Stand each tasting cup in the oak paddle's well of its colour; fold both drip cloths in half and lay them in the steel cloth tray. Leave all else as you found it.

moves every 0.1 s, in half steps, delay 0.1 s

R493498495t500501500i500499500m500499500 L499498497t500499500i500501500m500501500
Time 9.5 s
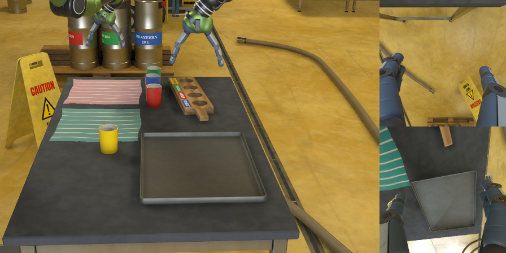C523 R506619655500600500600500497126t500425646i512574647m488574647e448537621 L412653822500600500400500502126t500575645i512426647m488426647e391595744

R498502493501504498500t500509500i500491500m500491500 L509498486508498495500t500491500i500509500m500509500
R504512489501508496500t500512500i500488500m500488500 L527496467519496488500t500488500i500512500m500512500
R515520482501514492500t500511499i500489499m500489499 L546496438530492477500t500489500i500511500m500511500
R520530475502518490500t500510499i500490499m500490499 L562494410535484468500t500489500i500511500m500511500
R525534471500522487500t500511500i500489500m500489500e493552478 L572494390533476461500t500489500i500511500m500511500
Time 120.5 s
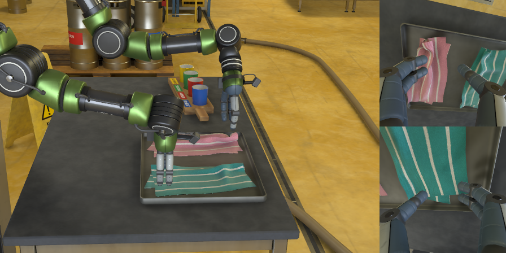C523 R485670566498598520503520402052t500465645i512533646m488534646e404595548 L531655625500600498514498401052t500535646i512466646m488466646e442602650

R498520499 L496502518506500500500
R496518499 L497504514506500500500
R496512499
hold
hold
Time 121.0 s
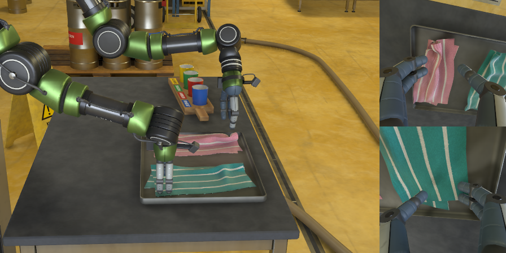C523 R485673565499598521503521402052t500465645i512533646m488534646e405593547 L531656628500600501515501401052t500535646i512466646m488466646e442602651

Rm500500501
Ri500501501
Ri500502501
R495500502 L493502502t500494499i500504500m500505500
R494500506 L484518509
R491500512 L476534515i500504500
R488502515 L478552513t500496500i500504500m500505500
R487502519 L487560508i500504500
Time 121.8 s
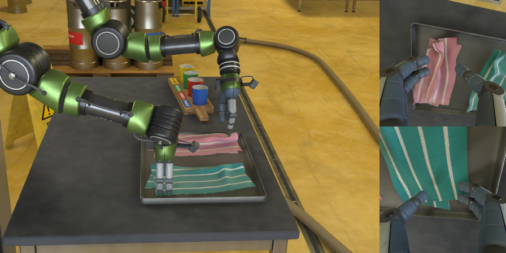C523 R485673566499598521503521402052t500465645i512534647m488534647e404594548 L529660630500600501515501401043t500530645i512470646m488471646e439604652

R487502519 L493564502i500502500m500502500
R487502519 L498558499
R489502517 L498544499t500497500i500502500m500502500
R488502517 L498530499t500500501i500500501m500500501
R488502517 L498522499t500501500i500501500
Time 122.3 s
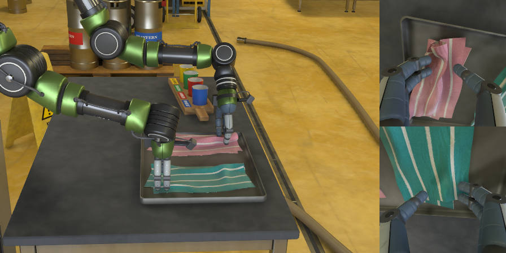C523 R484673570499598521503521402052t500465645i512534647m488534647e402596550 L528672630500600501515501401035t500526645i512473646m488474646e440603652

R488502515 L498516499t500501500i500501500
R491502512 L498510499
Lm500501499
R495502502 L496502499
hold
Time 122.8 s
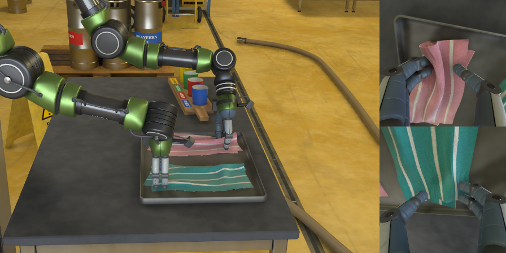C523 R482673572499598521503521402052t500465645i512534647m488534647e401597551 L528675630500600502515502401036t500527645i512474646m488474646e441603652

hold
R496490501t500506500i500495500m500494500 L496502494500502500500t500507500i500494501m500493500
R495478502t500512500i500488500m500488500 L497502490500506500500t500518500i500484501m500482500
R495460507500498500500t500511500 L496502488t500529499i500472500m500471499
R495452515497498501500t500505499i500495499m500495499 L495502490500506500500t500528497i500470498m500472498
R491458535494496500500t500502500i500497500m500497500 L495502492500506500500t500515498i500475497
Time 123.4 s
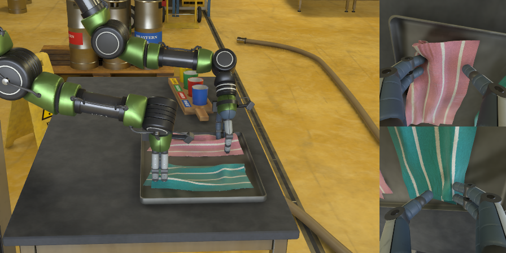C523 R482668573498598521503521402031t500476645i512524647m488523647e399598551 L528675629500600502512502401086t500553645i512451647m488449646e441603651

R488470555492492499500t500506499i500495499m500495499 L496502492500506500500t500500501i500484497m500498500
R485482571490490498500t500513496i500490497m500490497 L496498492500506500500t500494502i500492499m500506502
R483490575490490498500t500501500i500498500m500498500 L497498490500506500500i500502501
R483496577489492496500t500496502i500503501m500503501 L495498490500506500500t500497500i500511502m500506501
R483498577491492497500 L495498490500506500500t500498500i500512502m500506500
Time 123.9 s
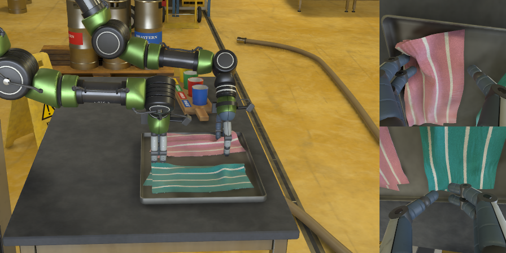C523 R480664587498599513509513401021t500480644i512519646m488519646e396600558 L528675627500600502507502400091t500552646i512441645m488447647e441602650

R483498577490490498500 L495498490498506499500i500509501
R483498575490490498500 L497500490498506499500i500506501m500504500
R483498575490490498500 L496500492i500505501
R483500577491490497500 L496500492500504500500m500501501
R483500575491492497500 L495500492499506502500
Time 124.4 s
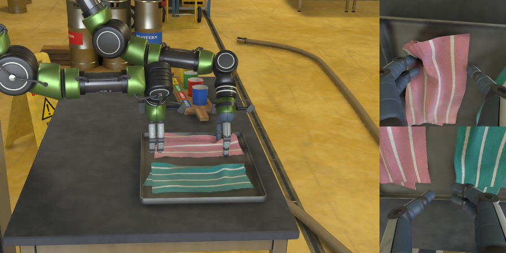C523 R476665603499600505517505402026t500478646i512522646m488521646e395600565 L528675625500600502504502400084t500551646i512449646m488452646e442602650

R485502571490492498500 L495500492i500504501
R487506559490492498500 Lm500499500
R489508547 L497500497498502499500i500503500
R490508528496496499500 Li500503500
hold
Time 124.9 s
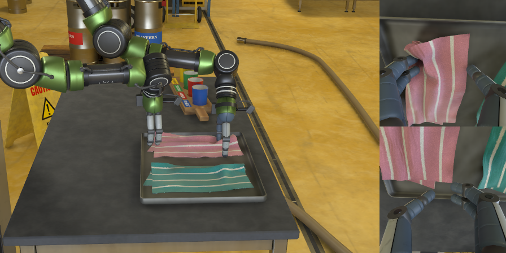C523 R474666615500600499521499402026t500478646i512522646m488521646e396598572 L527675624500600502501502400083t500551646i512450647m488451647e443602649

R497500503 Lm500499500
hold
Lm500498500
hold
R497504501t500496500i500504500m500504500 L493496502
R497512503 L488490509
R495522502 L484478515i500502500
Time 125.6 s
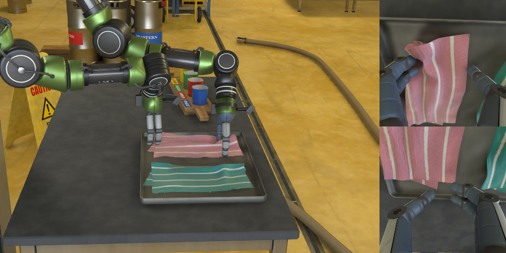C523 R474667616500600499522499402030t500476646i512523646m488523646e396598572 L527675624500600502501502400084t500551646i512451647m488450647e442602649

R495528502t500498500 L484466522i500499500
R496530501 L488456521500498500500
R497526501 L491452518500494500500i500498500
R498520499 L497450514500490500500
R498516499 L506450513500486500500
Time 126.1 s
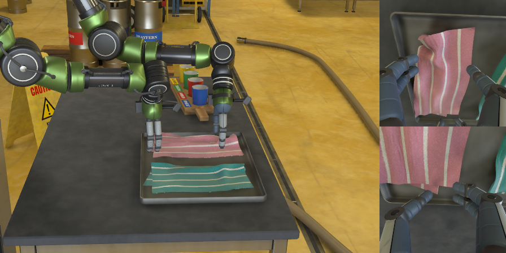C523 R474673617500600499522499402035t500473646i512525646m488525646e398597573 L525667628500600501503501400084t500551646i512451647m488450647e438604651

R496512499 L516452510500484500500
R496512499 L527456508500484500500
L534462506500488500500
R498504499 L537468503500490500500
L529476502
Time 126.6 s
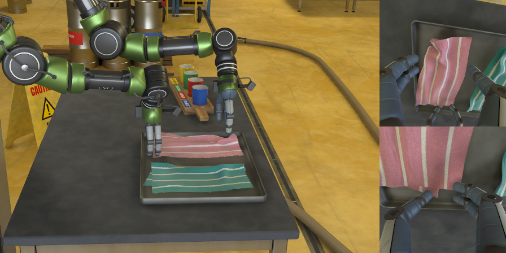C523 R474675617500600499522499402034t500474646i512525646m488525646e398597573 L530658630500600501513501401084t500551646i512451647m488450647e442602652

L519484500
hold
hold
hold
hold
R498504493t500508500i500492500m500492500
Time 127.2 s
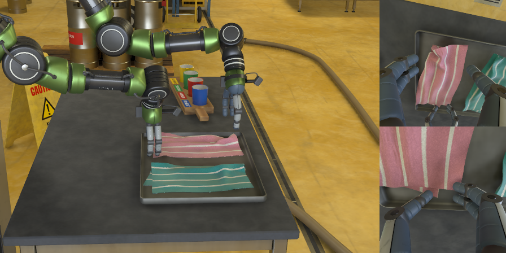C523 R474675617500600499522499402034t500474645i512525646m488525646e398597573 L533656631500600501515501401084t500551646i512451647m488450647e444601652

R500504487498500499500t500504499i500498499m500497499
R500504483t500512496i500491498m500491498
R499502478t500519492i500485495m500485495
R499500478t500519492i500484495m500484495
R502498477t500513495i500488496m500488496
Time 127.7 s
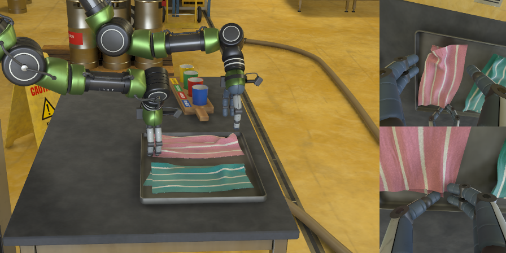C523 R475676613500600499522499402000t500494638i512510642m488509642e398597572 L533656631500600501515501401084t500551646i512451647m488450647e444601652

R502498477t500507498i500492498m500492498
R502498477t500504500i500495499
R502498482t500502501i500496500m500497500
R502498484t500500502i500498501m500499501
R500500487t500497503i500500501m500501502
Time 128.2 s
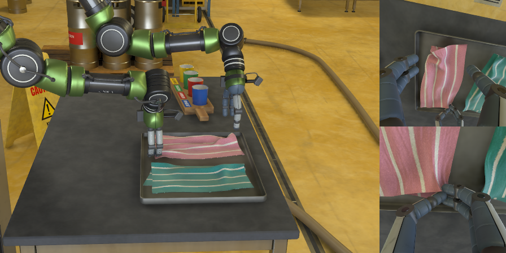C523 R476676609500600499522499402000t500497640i512507643m488506643e398597570 L533656631500600501515501401084t500551646i512451647m488450647e444601652

Rt500496503i500501501m500502502
R498498495t500496503i500502501
Rt500496502m500502501
Rt500497502i500503502m500502501
Rt500497501m500502501
Rt500498501m500502501
Ri500502501
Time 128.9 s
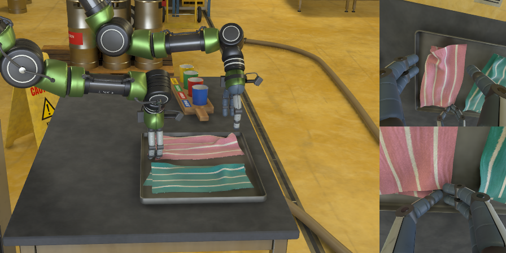C523 R476675608500600499522498402002t500490644i512509645m488509646e398598570 L533656631500600501515501401084t500551646i512451647m488450647e444601652

R498496499498500499500t500499501 L500502487
R497490501m500501500 L504508465500502500500
R494486504492502499500t500499501i500502501 L506524453500504500500
R492486510484504498500 L506544460500506500500
R490488516475504497500t500495501i500504501m500504501 L503558474
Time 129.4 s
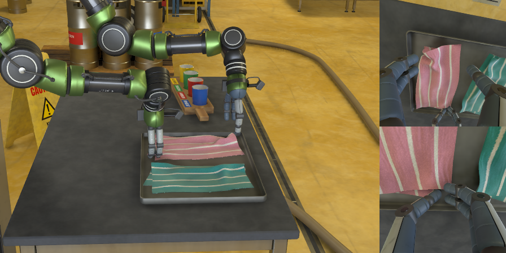C523 R475674609501600494521494402004t500489645i512511646m488510646e398598570 L535660625499600501513501401084t500551646i512450647m488450647e446600649

R488492521474504497500t500495500 L500562489500504500500
R489494519477502498500 L497550497
R491496512485502499500i500502500m500502500 L496530499
L496510499
hold
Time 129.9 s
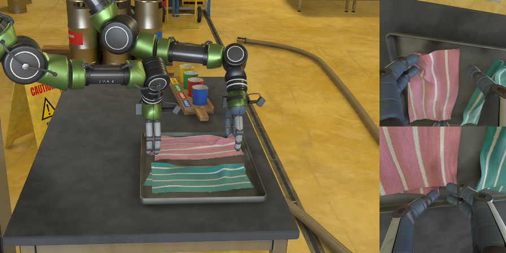C523 R474673612501598480519480404013t500484645i512514647m488514647e397597575 L535670624499600501511501401084t500551646i512450647m488450647e448598649

hold
R498498499506500500500t500494500i500506500m500506500 L498500499
R499498502511498500500t500486500i500514500m500514500 L498502499
R499498502515498501500 L498504499
R499498502515498501500
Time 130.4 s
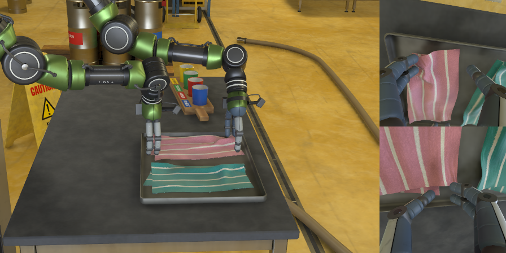C523 R474673612501599485520485403035t500473646i512525647m488525647e397597574 L535670623499600501511501401084t500551646i512450647m488450647e448598649

R499496502516498502500 L498502499
R497496503516498502500 L498502499
R499498504517498500500 L496504499
R499500502515498501500 L496504501
R499502502511498500500 L496504501
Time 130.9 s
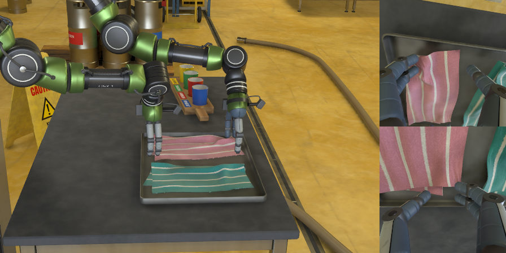C523 R474673613501600496521496402041t500470645i512529647m488528647e397598572 L535671623499600501511501401084t500551646i512450647m488450647e448598649

R497504501 L498504499
R496508499 L498504499
R496510499 L498504499
R496510499 L496504499
R498508499 L496504499
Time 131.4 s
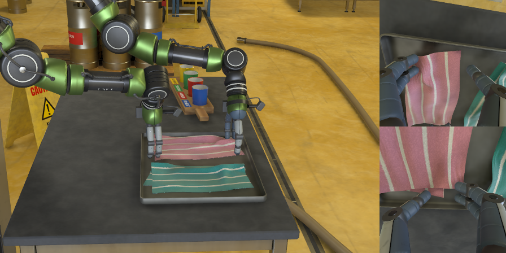C523 R474675613501600499522498402041t500470645i512529647m488528647e398598571 L535673623499600501511501401084t500551646i512450647m488450647e449598649

hold
R496504499
hold
Lm500501500
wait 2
R496504499500504500500t500508501i500491500m500491500
R496504499500508500500t500511500i500488500m500488500 L498500499
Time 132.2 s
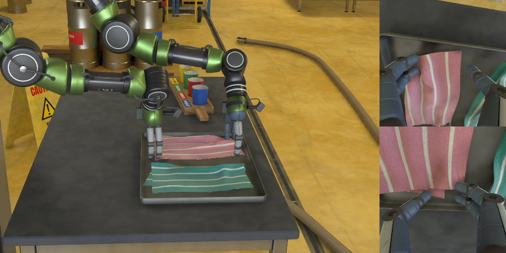C523 R475675614501600499521499402038t500472645i512527647m488527647e398598571 L535673623499600501511501401084t500551646i512450647m488450647e449598649

R494504498500510500500t500511500i500488500m500489500
R493506495497510501500t500508497i500493498m500493498 L498502499
R493506495497510501500t500516494i500487496m500487496
R494504498498510499500t500519492i500485494m500485494
R496502501500510500500t500514494i500489496 L498500499
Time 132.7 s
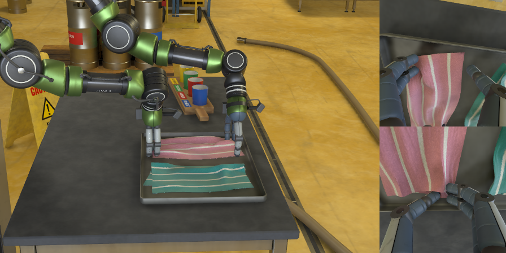C523 R474676613500600499514499401000t500493640i512509644m488510644e396599571 L535674623499600501511501401084t500551646i512450647m488450647e449598649

R496500501500510500500t500506498i500494498m500493498
Rt500502501i500497500m500496500
Rt500499501i500499500m500498500
Rt500498502i500500501m500500501
Rt500497502i500500501
Rt500497502i500501501m500501501
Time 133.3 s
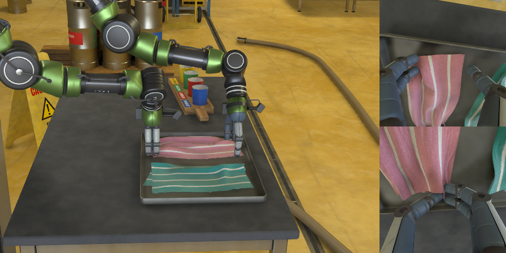C523 R474676613500600499510499400002t500490643i512509645m488510645e395599571 L535674623499600501511501401084t500551646i512450647m488450647e449598649

Rt500497502i500502501m500501501
R498498499
hold
Ri500501501
Rt500499501
R498498499
hold
Ri500499500m500499500 Lm500500499
hold
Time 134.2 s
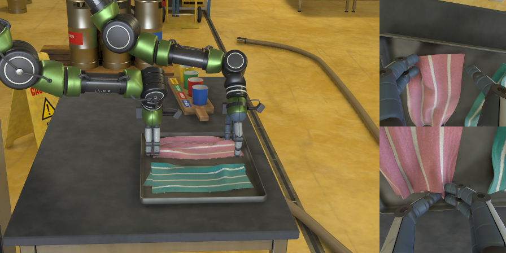C523 R474675613500600499510499400004t500489644i512511646m488511646e396599571 L535674623499600501511501401084t500551646i512450647m488450647e449598649

hold
R496500499t500498500i500502500m500501500
R494502498t500493501i500507501m500507501 Lm500500501
R494504498t500488501i500511501m500512501
Rt500488501i500511500m500511500
Rt500489501i500510500
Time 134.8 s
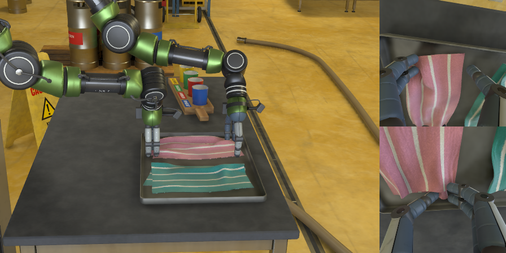C523 R474675613500600499510499400021t500481644i512519646m488520647e395599571 L535674623499600501511501401084t500551646i512450647m488450647e449598649

Rt500491502i500508501
hold
Rt500494501
L498496499
R494502498 L498492499
R494500498t500502500i500498500m500498500 L498488499
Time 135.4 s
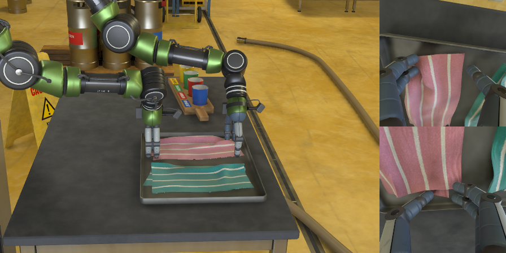C523 R474675613500600499510499400033t500474645i512525647m488523646e395599571 L535674623499600501511501401084t500551646i512450647m488450647e449598649

R494498498t500508499i500494499m500495499 L496484499
R492492499t500513497i500491498m500492498 L496476501
R488484498t500511497i500492498m500492498 L496470501
R484470498t500496502i500502501m500504501 L498460499
R482458498t500491503i500505502m500507502 L498454499
